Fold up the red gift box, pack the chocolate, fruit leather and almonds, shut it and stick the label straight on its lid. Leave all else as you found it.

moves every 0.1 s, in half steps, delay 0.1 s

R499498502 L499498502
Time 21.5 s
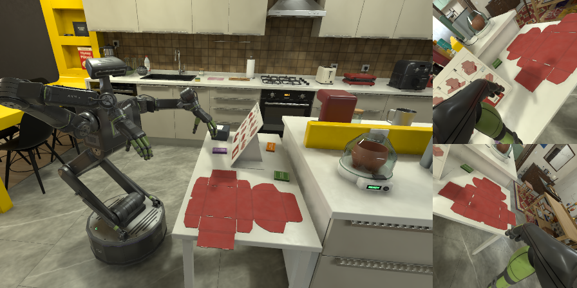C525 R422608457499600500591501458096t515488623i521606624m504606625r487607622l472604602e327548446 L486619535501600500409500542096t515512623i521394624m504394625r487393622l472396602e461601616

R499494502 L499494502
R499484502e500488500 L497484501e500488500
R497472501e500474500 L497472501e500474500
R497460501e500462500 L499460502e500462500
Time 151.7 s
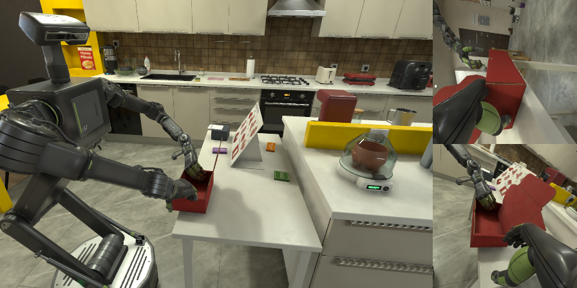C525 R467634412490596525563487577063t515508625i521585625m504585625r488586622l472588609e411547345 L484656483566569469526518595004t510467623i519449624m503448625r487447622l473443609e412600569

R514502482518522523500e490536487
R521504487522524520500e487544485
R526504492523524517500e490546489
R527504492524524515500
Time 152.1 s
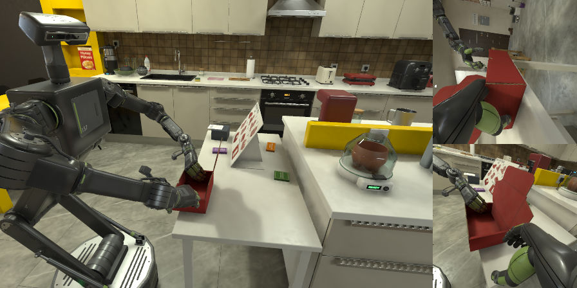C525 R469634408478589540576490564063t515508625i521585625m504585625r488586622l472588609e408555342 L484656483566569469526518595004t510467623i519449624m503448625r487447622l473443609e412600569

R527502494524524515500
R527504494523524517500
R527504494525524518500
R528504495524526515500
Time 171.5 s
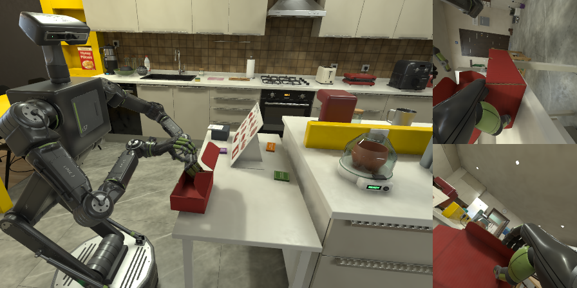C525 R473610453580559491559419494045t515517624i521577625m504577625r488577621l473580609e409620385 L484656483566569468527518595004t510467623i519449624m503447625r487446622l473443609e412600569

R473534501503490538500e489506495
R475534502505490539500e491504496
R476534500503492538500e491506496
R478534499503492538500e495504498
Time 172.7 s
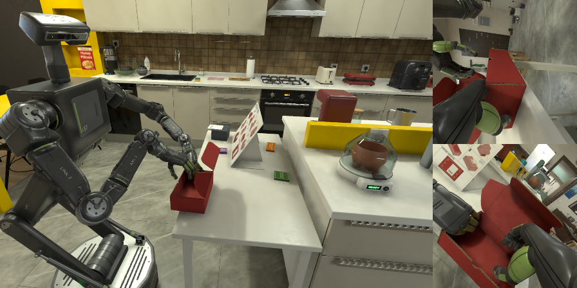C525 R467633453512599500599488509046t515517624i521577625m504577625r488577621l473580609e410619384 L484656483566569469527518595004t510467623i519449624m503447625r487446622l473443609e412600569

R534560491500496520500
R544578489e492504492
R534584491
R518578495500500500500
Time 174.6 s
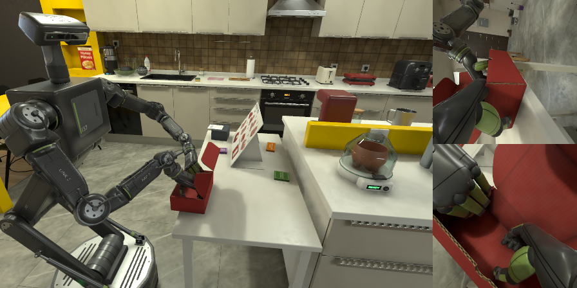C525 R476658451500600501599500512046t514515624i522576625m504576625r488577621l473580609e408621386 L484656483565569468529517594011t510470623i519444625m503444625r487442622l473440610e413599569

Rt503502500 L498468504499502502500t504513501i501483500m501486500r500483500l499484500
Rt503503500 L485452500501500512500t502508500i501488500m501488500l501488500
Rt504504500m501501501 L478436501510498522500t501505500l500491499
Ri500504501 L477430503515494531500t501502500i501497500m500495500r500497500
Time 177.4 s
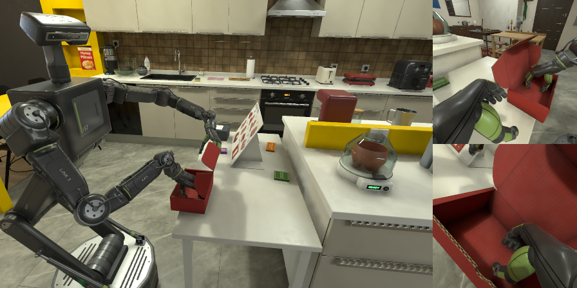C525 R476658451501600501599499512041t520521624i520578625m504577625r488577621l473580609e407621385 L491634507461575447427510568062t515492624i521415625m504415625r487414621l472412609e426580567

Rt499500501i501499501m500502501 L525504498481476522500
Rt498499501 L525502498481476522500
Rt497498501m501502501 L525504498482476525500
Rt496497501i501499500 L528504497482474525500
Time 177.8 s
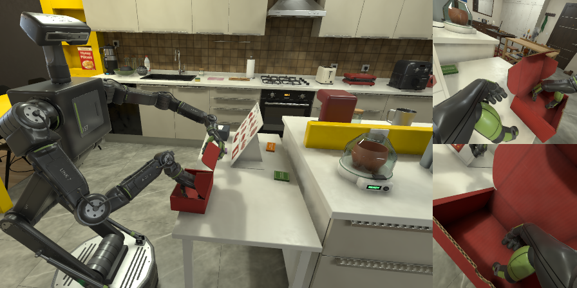C525 R476658451501600501599499512041t519521624i521577626m504577625r488577621l473580609e407621385 L496634506460559430415505552062t515492624i521415625m504415625r487414621l472412609e427584564

Rt495497501 L526506496483474523500
Rt495496501 L523504497483476523500
Rt494495500 L523504497483476523500
Rt494494500 L521502496484478521500
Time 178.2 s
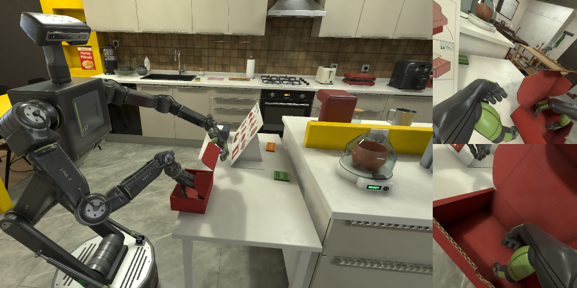C525 R476658452500600502599499512041t518521624i521576625m504577625r488577621l473580609e408621386 L501635505465544418407496537062t515492624i521415625m504415625r487414621l472412609e428587562

Rt494494500i500501500 L512500497490486513500
Rt493493500m500502501
L501500498
Rt493492501
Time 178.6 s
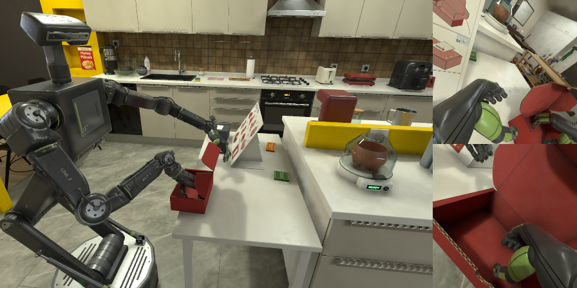C525 R476658452501600502599499512042t517520624i521576625m504577625r488577621l473580609e408621386 L504635505470534411405489528062t515492624i521415625m504415625r487414621l472412609e427589561

Rt492492501
Rt492491501
Ri500502501
Rt491490501 L498498499
Rt491489501m500503502 L496496498
Rt491488500
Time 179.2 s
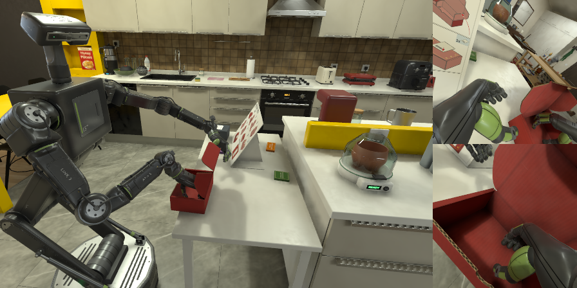C525 R476658452501600502599499511042t517520625i521576626m504577625r488577621l473580609e408621386 L504634505470534411405489528062t515492624i521415625m504415625r487414621l472412609e427589561

Rt490488500
Rt490487500m500503501
Ri501503500
Rt490486499 L508500497498494505500
L520504494491484516500
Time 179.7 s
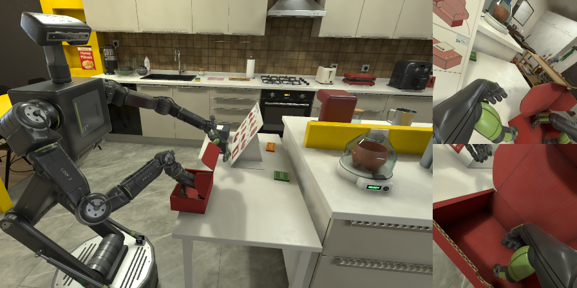C525 R476658452501600502599499511043t516519625i521577626m504577626r488577621l473580609e408621386 L504634505470534411405488528062t515492624i521415625m504415625r487414621l472412609e427589561

Rt489485499 L534508487489480519500
Rt492488499i500502500 L544510480490482518500
L545512472493488512500
Rt503503500i499498499m501500500 L539514467496494505500
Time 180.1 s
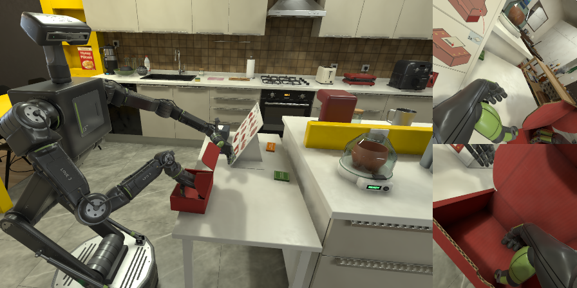C525 R476658452501600502599499512052t509511624i522578626m504577625r488577621l473580609e408621386 L512636502478523405404478517062t515492624i521415625m504415625r487414621l472412609e430591556

Rt506513500i499494500m500498500 L536512463
Rt507522498i499490499m500495499 L529510458
Rt507528496i499487498m500493499 L510506443
Rt506524496i499488498m500496499 L492502438
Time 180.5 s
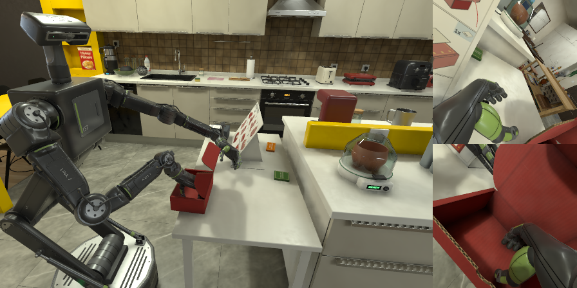C525 R476658452501600501599499512045t511515624i521577625m504574624r488577621l473580609e407621386 L519639493479522405404477516062t515492624i521415625m504415625r487414621l472412609e437594538

Rt504515498i499493499m499500500 L487500464
Rt501498502i500498501m500503501 L489498491
Rt499482504i500506502m500508502 L483496504
Rt499480503i500508502m500509502 L472494503
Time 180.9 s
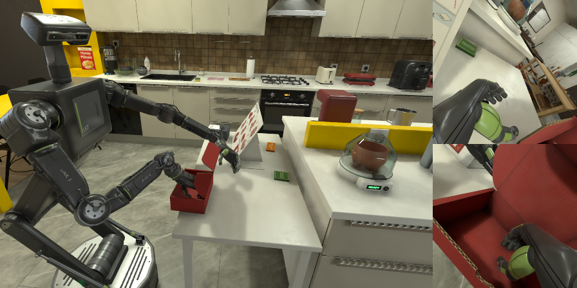C525 R477658452503600502599497512023t516534621i521572624m504572624r488577621l473580609e407622385 L517639487480522405404477515062t515492624i521415625m504415625r487414621l472412609e435594543

Rt499477503i500508502m500508502 L463492506
Rt499477503i500509502m500507502 L454492506
Rt499477502i500509502m500506502 L451496503
Rt498478501i500510501 L454498495t500503500
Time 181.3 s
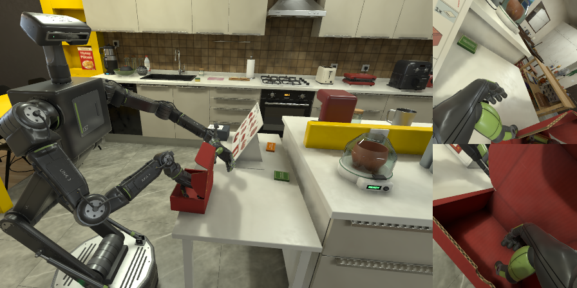C525 R476658452502600502599498512038t516523623i521574625m504578625r488577621l473580609e407622385 L509638488480522405404477515059t515488624i521415625m504415625r487414621l472412609e430593554

Rt498480501m500504501 L460492482t500506500
Ri501507500 L466482472t500508500e491480525
Rm500503501 L483472460t500509500e509472508
Rt499492500m500502501 L498468454t501499500i500505500m500505500r500505500l500504500e519470495
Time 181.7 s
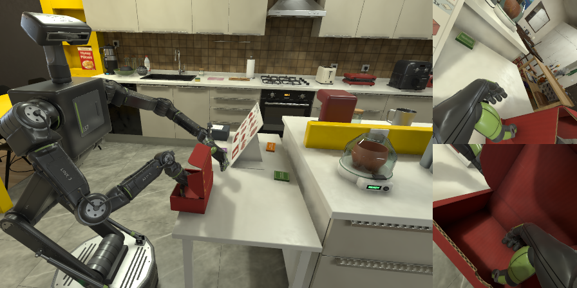C525 R477658452501600501599499512056t515509625i521581626m504579625r488577621l473580609e408621385 L502635485480522405404477515059t514488624i521415625m504415625r487414621l472412609e425591562

Rt499496500i500502500 L506470450t501496500e523474486
Rt499500500i500501500 L507474455i500505500m500505500r500505500l500503500e522476485
Rt500503500i500499500m499501501 L505482467t502496500i500505500m500505500r500505500l500503500
Rt500505500m499500501 L502490481t502500500i500505500m500505500r500505500l500503500
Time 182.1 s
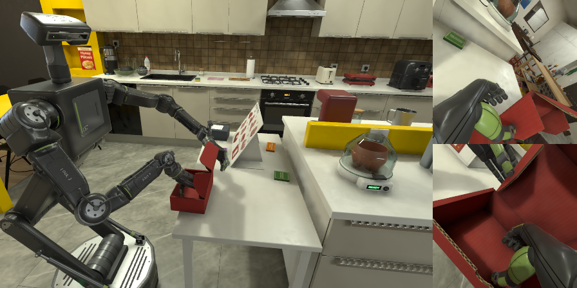C525 R476658452501600501599499512060t514505625i521582626m504580625r488577621l473580609e408621386 L502630476479522405404477516050t513486624i521421625m504421625r487420621l473417610e430585560

Rt500507500i500498500 L500494489i500505500m500505500r500505500l500503500
Rt500510500i500497500m499499501 L500496491i500505500m500504500r500505500l500503500e505490498
Rt500512500i500496500m500498501 L498498490i500505500m500504500r500505500l500503500e508488497
Rt501514500i500495500 L498498490i500505500m500504500r500505500l500503500
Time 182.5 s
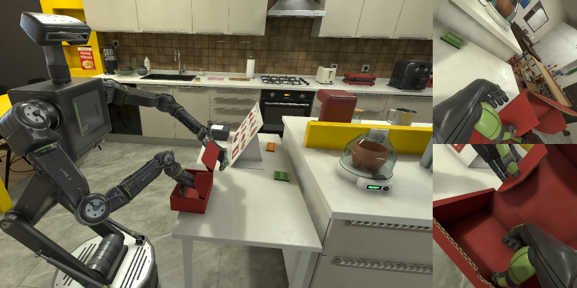C525 R476658452501600501599499512060t514506624i521582626m504580625r488577621l473580609e407621386 L502629475480522405404477515045t513487624i521427625m504426625r487426622l473421610e430584560

Rt501516499i500494500m500497501 L498498490i500505500m500504500r500505500l500503500
Rt501517499i500493500m500496501 L497498492i500505500m500504500r500505500l500503500
Rt501518499i500493500 L497500492i500505500m500504501r500505500l500503500
Rt501516499m500495501 L499500493i500505500m500504501r500505500l500503500
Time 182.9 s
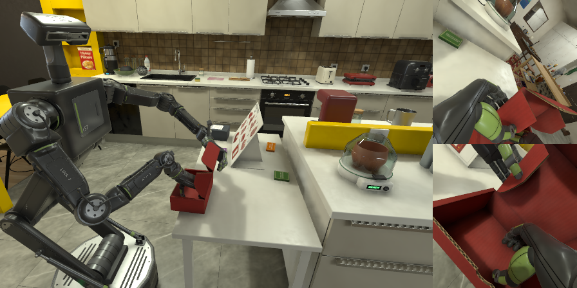C525 R476658452501600501599499512053t514512624i521579626m504580625r488577621l473580609e407621386 L501629474479522405404477516040t514487624i521433625m504432625r487432622l473425610e431583560

Rt501515499i500495500 Li500505500m500505500r500505500l500504500
Rm500494500 L500498496i500505500m500506500r500505500
Li500505500m500506500r500505500l500504500
Rt501507499m500494500 L500500496i500506500m500506500r500505500l500505500
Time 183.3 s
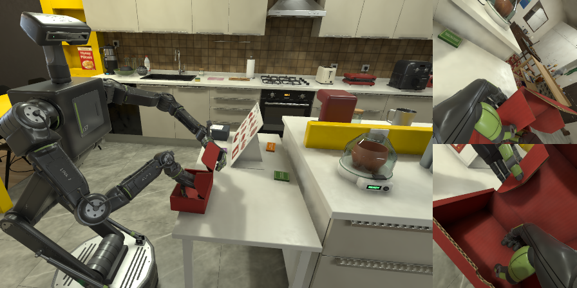C525 R476658452502600501599498512041t515521624i521576626m504579626r488577621l473580609e407621386 L501629473479522405404477516034t514487624i521440626m504438626r487439622l473429610e431583560

Rt501504500i500498499 Li500506500m500506500r500505500l500505500
Rt501501500m500496500 Li500506500m500506500r500505500l500505500
Rt501499501i500499499 Li500500499m500506499r500505500l500506500
Rt501497501i500502500 Lt502487499i500505498m500502498r500507500l500512500
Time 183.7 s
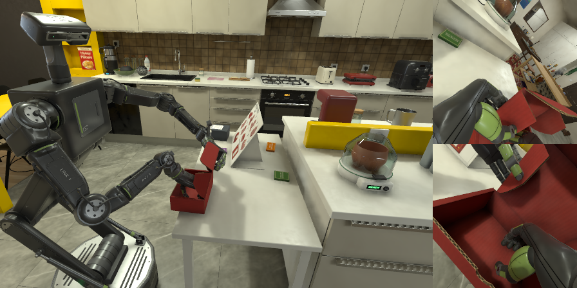C525 R476658452502600501599498512036t515525623i521574625m504577625r488577621l473580609e407621385 L501629473480522405404477515029t514489624i521445626m504445626r487444622l473436610e431583560

Rt500496502i500503501 Lt503473496i499510496m500504497r501503499l500512500
Rt500494502m500498501 Lt504462491i499517493m501507496r501506498
Rt500492502i500503501 Lt503469491i499517492m501509496r502508496
Rt500490502m500499501 L500498500t502476492i497516493m501511496l501504499
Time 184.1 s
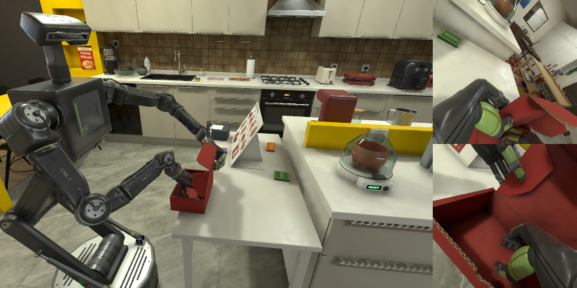C525 R476658452501600501599499512035t515525624i521574625m504575625r488577621l473580609e407621386 L501629473479522405404478516002t516468622i523452623m505450623r487448622l472448610e431583560

Rt500489502i500505501 Lt502476491i496518492m500511496r501507497
Rt500487501i500505500m500501501 Lt502475490i498519491m500511496l502504499
Rt500486501i500505500 Lt502475492i498515493m500509497r501505497
Rt500485501i500505500m499502501 Lt501488497i499507497m502505498r501502499l501501500
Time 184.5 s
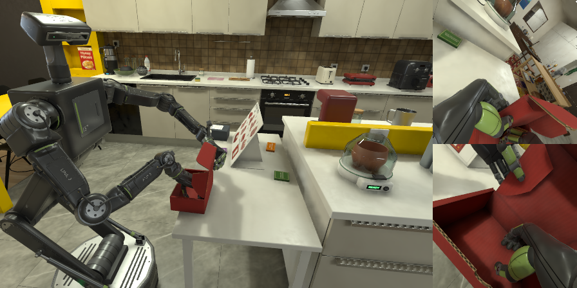C525 R477658452501600501599499512036t516524624i521576625m504574625r488577621l473580609e408621386 L501629473480522405404478516001t515470623i521455624m502453624r488451621l472450610e431584560

Rt500484501i500504500m499503501 L496498500t501500499i500498500m502499499r500499500l500499500e504486502
Rt500483501m499504501 L494498504t501502499i500496500m501496499r500496500l501500499
Rt500481501m499505501 L493498506t500503499i500494500m501495500r500496500l500496500
Rt500480501 L494496508t500511500i501478500m500480500r500483500l500476500
